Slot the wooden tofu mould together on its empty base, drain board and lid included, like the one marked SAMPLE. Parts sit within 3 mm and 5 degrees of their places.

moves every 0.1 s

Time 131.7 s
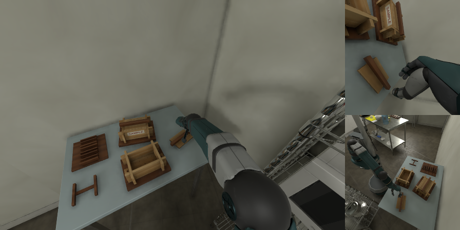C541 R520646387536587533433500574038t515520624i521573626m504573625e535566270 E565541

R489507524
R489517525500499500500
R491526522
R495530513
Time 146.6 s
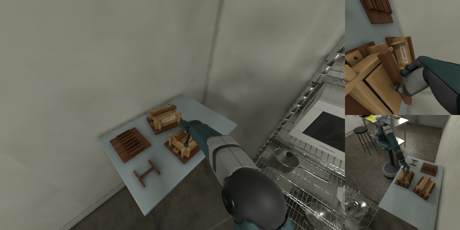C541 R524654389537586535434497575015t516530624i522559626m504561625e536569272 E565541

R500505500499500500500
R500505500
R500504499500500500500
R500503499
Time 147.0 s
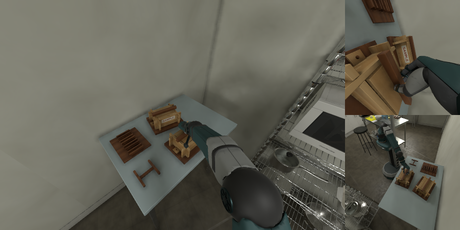C541 R524656389537586534435498576015t516530624i522559626m504561625e536570272 E565541

R500502499
hold
R500499500
hold
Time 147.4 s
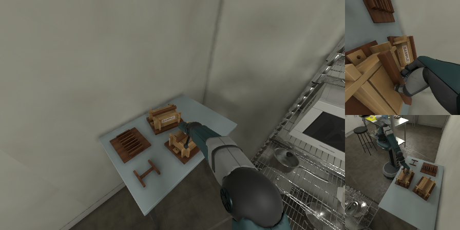C541 R524657389537586534435498576015t516530624i522559626m504561625e536570273 E565541

hold
hold
R500501500
R500503500
R500503500
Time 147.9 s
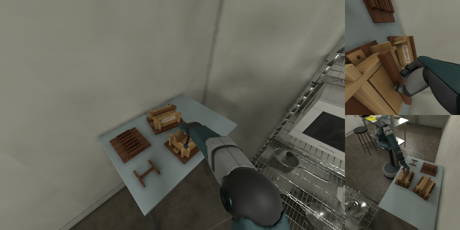C541 R524657389537586534435498576015t516530624i522559626m504561625e536571273 E565541

R500502499
hold
hold
hold
R501498500
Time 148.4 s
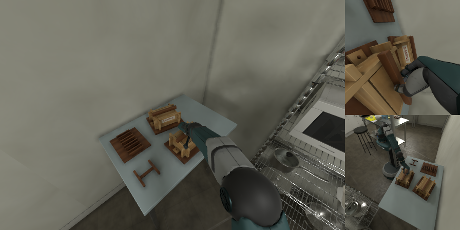C541 R523657389537586535435498576015t516530624i522559626m504561625e536571273 E565541

R500494500
R500490500
R500488499
R500490499
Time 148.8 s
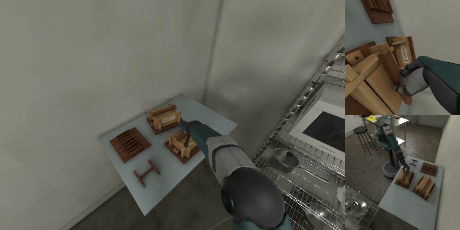C541 R524654389537586535435498576015t516530624i522559626m504561625e536569272 E565541

R500493500
hold
hold
hold
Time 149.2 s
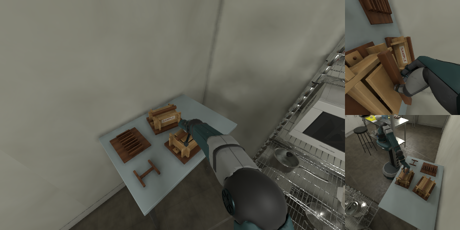C541 R523652389537586534435498576015t516530624i522559626m504561625e536569271 E565541

R501501500
R501503500
R500504500
R500505499
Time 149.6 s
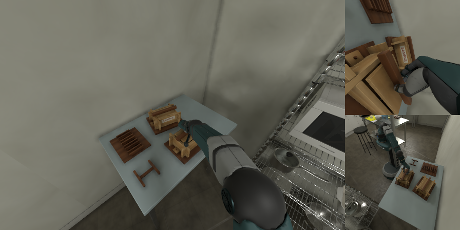C541 R524654389537586535435498576015t516530624i522559626m504561625e536569272 E565541

R500505499
R500505499
R500504500
R500503500
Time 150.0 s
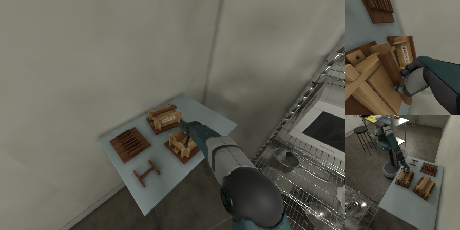C541 R524656389537586534435498576015t516530624i522559626m504561625e536570273 E565541

hold
hold
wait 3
R500501500
R500503500
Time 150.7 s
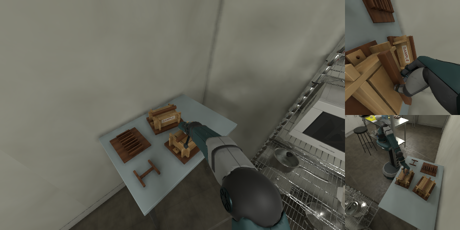C541 R524657389537586534435498576015t516530624i522559626m504561625e536570273 E565541

R500503500
R500502499
hold
hold
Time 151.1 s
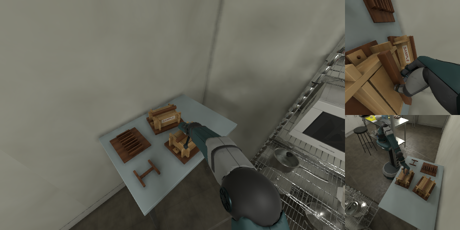C541 R523657389537586535435498576015t516530624i522559626m504561625e536571273 E565541

R501501500
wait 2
Rt502514496i499490497m501496499
Rt501505499i499497499m500499500
R500500500t500499500i500501500m500501500
R500499500t500497500i500503500m499503500
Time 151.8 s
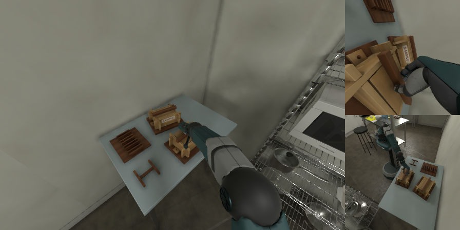C541 R524657389537586534435498576018t515529625i521561626m504562625e536571273 E565541

R500494500t500495500i501505500m500505500
R501487499t500489500i500515499m500512500
R501478497t500492500i500512500m500510500
R501474492t500496500i499507500
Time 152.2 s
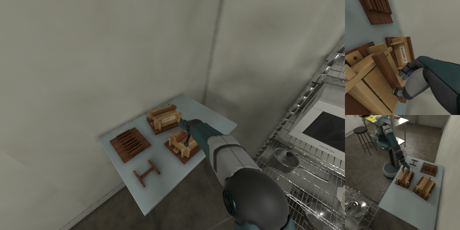C541 R524651388537586535435498576038t515520625i522574626m504573625e537568271 E565541

R502476478m500502500
R504479466
R504473468
R504467476
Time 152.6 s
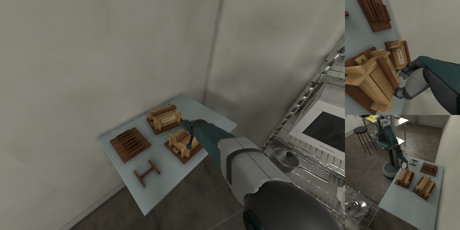C541 R525639376537586535434497575039t515520625i521573626m504574625e538556261 E565541

R503467484
R502469487
R502475489
R502480492
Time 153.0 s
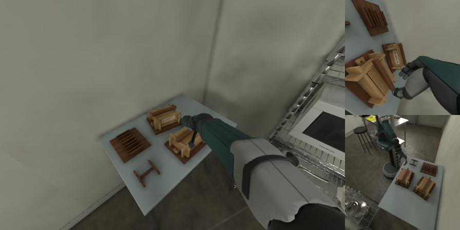C541 R526627370537586535434497575038t515520625i521573626m504574625e539549252 E565541

R501486495
R501491497
R500496498
hold
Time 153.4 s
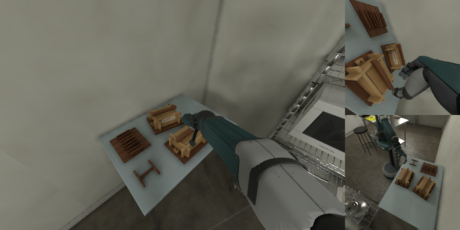C541 R526624369537586535434498575038t515520625i521573626m504574625e539547249 E565541

hold
hold
hold
hold
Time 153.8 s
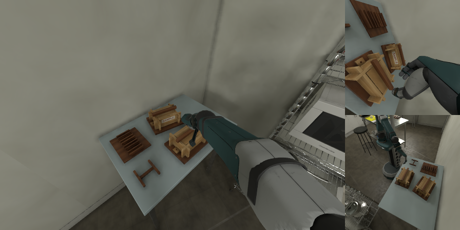C541 R526624369537586535434498575038t515520625i521573626m504574625e539547249 E565541

hold
hold
hold
hold
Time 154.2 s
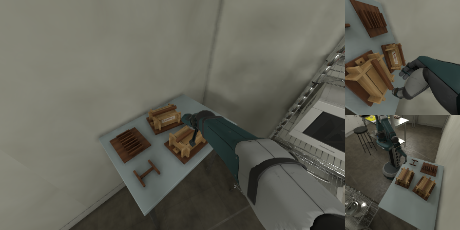C541 R526624369537586534434498575038t515520625i521573626m504574625e539547249 E565541

done
